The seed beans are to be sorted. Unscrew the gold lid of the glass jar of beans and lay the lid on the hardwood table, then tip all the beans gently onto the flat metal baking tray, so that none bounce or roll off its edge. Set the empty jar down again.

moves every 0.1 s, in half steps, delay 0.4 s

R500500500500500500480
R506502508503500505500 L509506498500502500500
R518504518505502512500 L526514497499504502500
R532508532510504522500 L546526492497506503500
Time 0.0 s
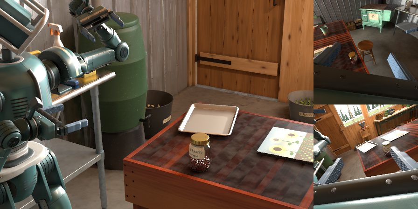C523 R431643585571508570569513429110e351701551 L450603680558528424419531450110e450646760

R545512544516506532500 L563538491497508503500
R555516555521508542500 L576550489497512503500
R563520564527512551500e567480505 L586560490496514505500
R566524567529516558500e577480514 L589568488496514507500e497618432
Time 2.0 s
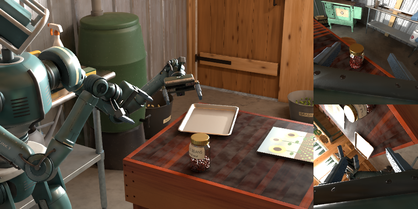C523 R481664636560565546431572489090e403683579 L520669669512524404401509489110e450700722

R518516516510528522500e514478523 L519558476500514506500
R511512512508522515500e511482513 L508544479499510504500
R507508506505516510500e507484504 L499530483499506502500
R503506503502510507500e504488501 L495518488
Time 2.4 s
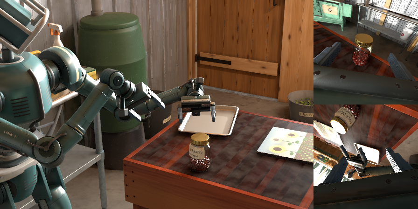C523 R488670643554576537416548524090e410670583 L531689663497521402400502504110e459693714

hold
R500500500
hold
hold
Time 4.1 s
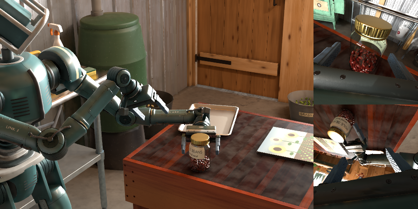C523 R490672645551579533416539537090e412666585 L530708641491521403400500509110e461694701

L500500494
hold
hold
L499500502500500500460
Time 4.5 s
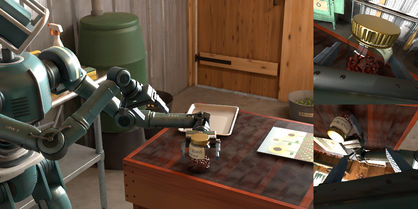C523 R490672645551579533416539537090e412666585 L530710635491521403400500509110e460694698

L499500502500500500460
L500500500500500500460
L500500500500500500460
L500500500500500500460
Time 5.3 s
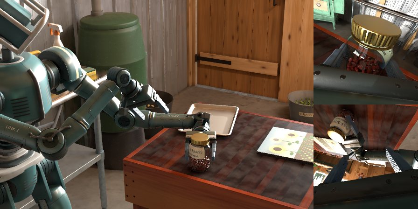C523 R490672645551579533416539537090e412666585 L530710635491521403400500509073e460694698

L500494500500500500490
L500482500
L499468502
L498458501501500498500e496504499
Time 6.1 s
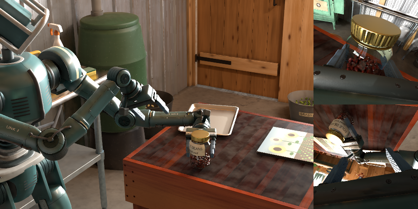C523 R490672645551579533416539537090e412666585 L530704635491521403400500509074e460694698

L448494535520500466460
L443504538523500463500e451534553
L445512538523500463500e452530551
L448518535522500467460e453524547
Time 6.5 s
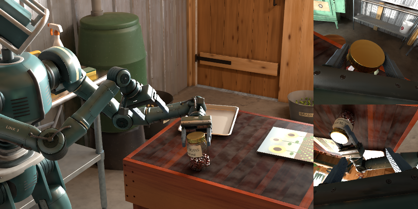C523 R490672645551579533416539537090e412666585 L525696638494529404401510509076e458697702

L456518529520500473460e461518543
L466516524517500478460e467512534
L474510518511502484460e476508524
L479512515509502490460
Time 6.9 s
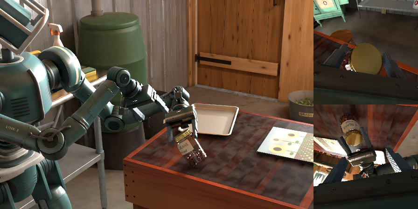C523 R490672645551579533416539537090e412666585 L513696646506546411408537513082e446705715

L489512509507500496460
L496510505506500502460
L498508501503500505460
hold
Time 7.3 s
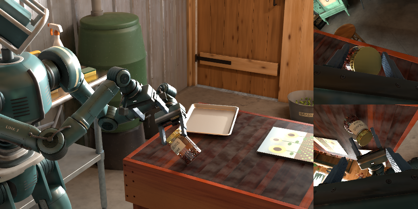C523 R490672645551579533416539537090e412666585 L507698650512551415414548517074e441707720

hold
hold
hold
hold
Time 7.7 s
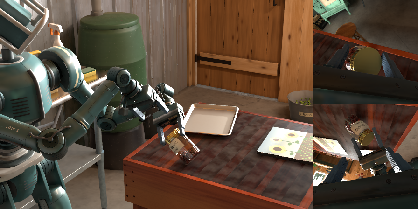C523 R490672645551579533416539537090e412666585 L507698650515552416416551517073e439708722

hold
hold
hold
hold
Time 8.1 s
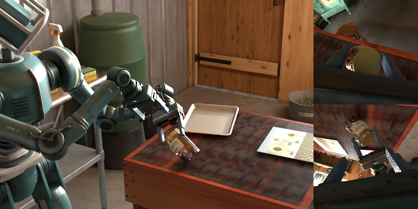C523 R490672645551579533416539537090e412666585 L507698650515552416416551517073e439708722

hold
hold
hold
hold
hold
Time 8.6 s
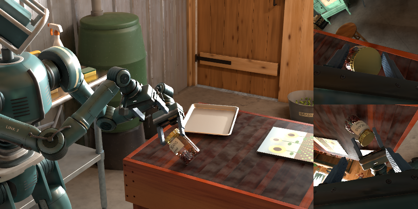C523 R490672645551579533416539537090e412666585 L507698650515552416416551517073e439708722

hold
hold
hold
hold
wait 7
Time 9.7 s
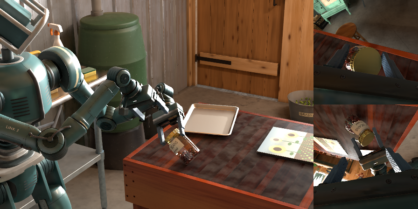C523 R490672645551579533416539537090e412666585 L507698650515552416416551517073e439708722

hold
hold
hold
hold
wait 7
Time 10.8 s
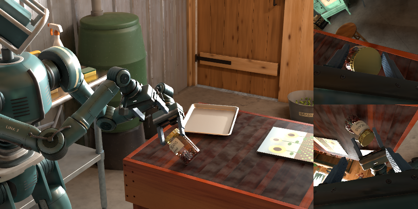C523 R490672645551579533416539537090e412666585 L507698650514552416416551517073e439708722

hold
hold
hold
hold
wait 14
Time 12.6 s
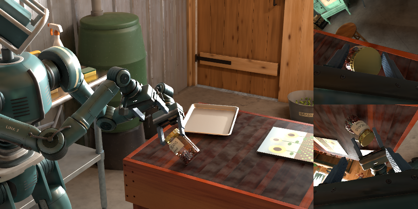C523 R490672645551579533416539537090e412666585 L507698650514552416416551517073e439708722

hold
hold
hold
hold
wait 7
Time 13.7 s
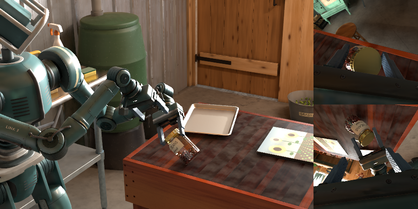C523 R490672645551579533416539537090e412666585 L507698650514552416416551517073e439708722

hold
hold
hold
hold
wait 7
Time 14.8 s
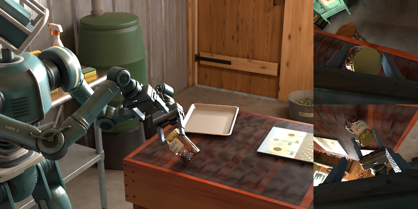C523 R490672645551579533416539537090e412666585 L506698650514552416415551517073e439708722

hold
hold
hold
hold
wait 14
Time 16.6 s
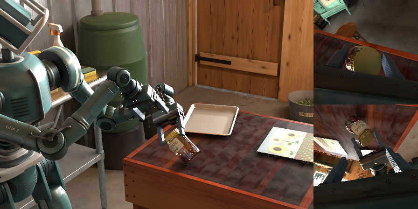C523 R490672645551579533416539537090e412666585 L506698650514552416415551517073e439708722

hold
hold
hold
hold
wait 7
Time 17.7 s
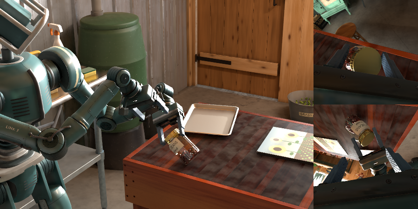C523 R490672645551579533416539537090e412666585 L506698650514552416415551517073e439708722

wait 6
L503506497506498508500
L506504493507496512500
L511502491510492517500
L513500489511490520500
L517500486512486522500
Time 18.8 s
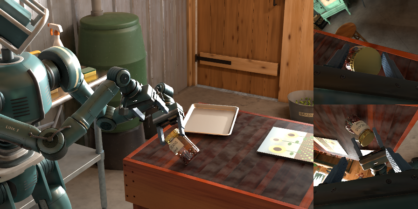C523 R490672645551579533416539537090e412666585 L507698650514553417415550517073e440707721

L520498483514484525500
L526498482514484529500
L530496482516482532500
L532498482515480534500
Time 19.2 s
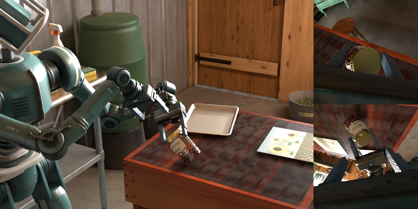C523 R490672645551579533416539537090e412666585 L509696648514559421409539513073e445705720

L532500484513482533500e543470458
L533502487511482534460
L535502487511482534460
L536504490511484534460
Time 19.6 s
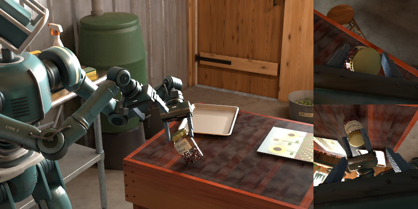C523 R490672645551579533416539537090e412666585 L515695645511569429402520504071e454698714

L534512491510486536490
L531512494509486534490
L528510496506488529490
L524510496505490524500
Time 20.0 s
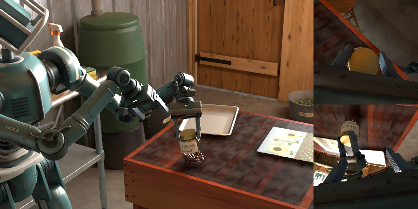C523 R490672645551579533416540537090e412666585 L522694642503575434400498493062e463691706

L521510498504492522500
L519510499503494520500
L516514501503498518500
L513516499504498514500
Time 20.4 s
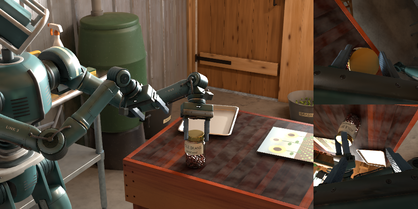C523 R490672645551579533416539537090e412666585 L528695641493577437404478484062e468683700

L508516500504498509500
hold
L502518501503500503500
L502518501
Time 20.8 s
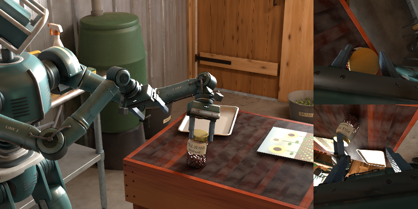C523 R490672645552579533416540537090e412666585 L531695641486576437407468482062e472677696

hold
hold
L497510503502500501540
L491506504500500500540
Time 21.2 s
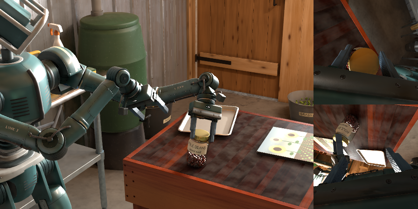C523 R490672645552579533416540537090e412666585 L532695641485577437408466481062e472676696

L487500502498500499540
L485494502498500499535
L487496502
L489500503e497506516
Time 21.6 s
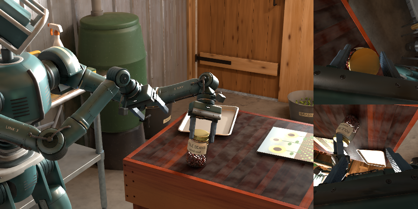C523 R490672645551579533416539537090e412666585 L531696641485577438408466481075e471677697

L494504505496502499500
L498506506489502495500
L500510508482504491500
L499514510476504489500
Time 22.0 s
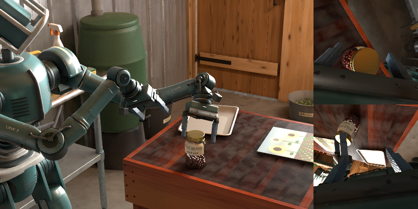C523 R490672645551579533416539537090e412666585 L528695642485576437408466481110e470680699

L501516511470506487500
L501518511467508484500
L500522508465508484500
L496524505463508483500
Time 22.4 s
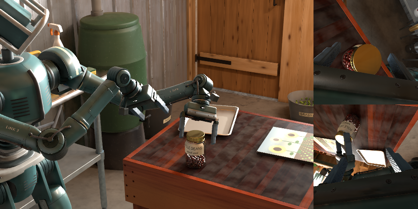C523 R490672645551579533416539537090e412666585 L528697643488570429405470487110e468684703

L496526501463506483500
L496528499465506484500
L497528495467506484500
L496524493469506485500
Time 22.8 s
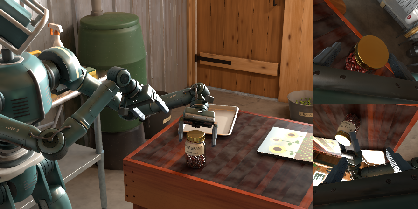C523 R490672645551579533416539537090e412666585 L528701645491552415402480498110e462692707

L496522491475506486500
L496520491480504490500
L496514491485502494500
L498510493491502495500
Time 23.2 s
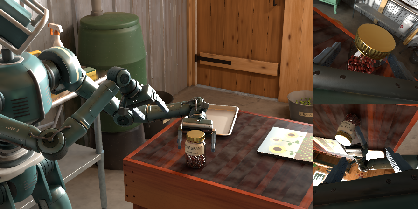C523 R490672645551579533416539537090e412666585 L527706645492532405400493506110e457697706

L499506496
hold
hold
hold
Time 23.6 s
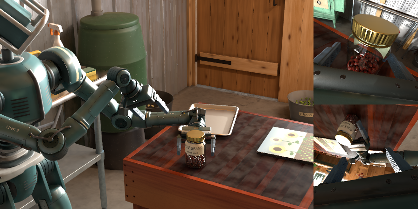C523 R490672645551579533416539537090e412666585 L526710643492521403400500509110e456699704

L499500498500500500460
L500500494500500500460
L500500494500500500460
L501500498500500500460
L500500500500500500460
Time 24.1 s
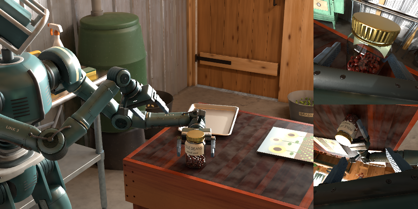C523 R490672645551579533416539537090e412666585 L526710643491521403400500509109e456699704

L499500502500500500460
L500500500500500500460
L500498500500500500490
L500488500500500500490e500500494
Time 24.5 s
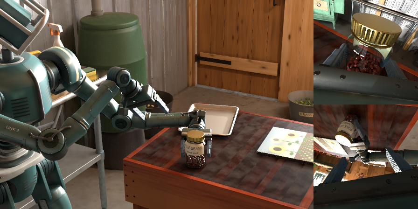C523 R490672645551579533416539537090e412666585 L526710642491521403400500509074e456699703

L499476502500500500490
L498462501
L495456503501500498500
L490450505505500491500
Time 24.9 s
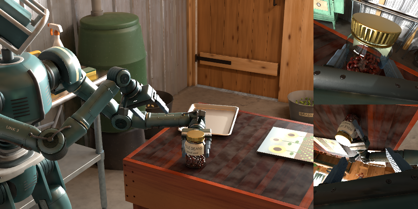C523 R490672645551579533416539537090e412666585 L526710642491521403400500509073e456699703

L483450508509500484500
L469464512515500477500
L460480517519500470500e470522531
L454494522521500464500
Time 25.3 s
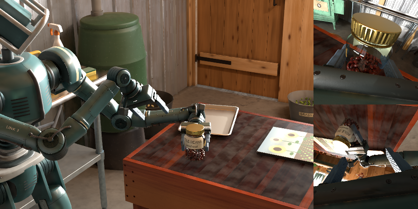C523 R490672645551579533416539537090e412666585 L525701642492523403400502509073e456699704

L452502522521500462500
L455510520523500465500
L459510519520500468500
L466510515516502473500
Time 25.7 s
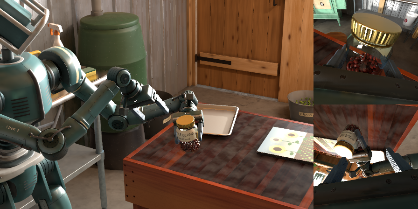C523 R490672645551579533416539537090e412666585 L518696646498537407403522510073e450703711

L474508511512502479500
L483506510511500484500
L488504507507500490500e486506506
L493500504504500495500
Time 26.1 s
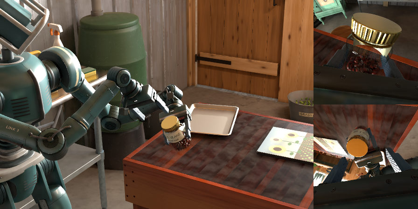C523 R490672645551579533416539537090e412666585 L509698649508549414410542515073e442706719

hold
hold
hold
hold
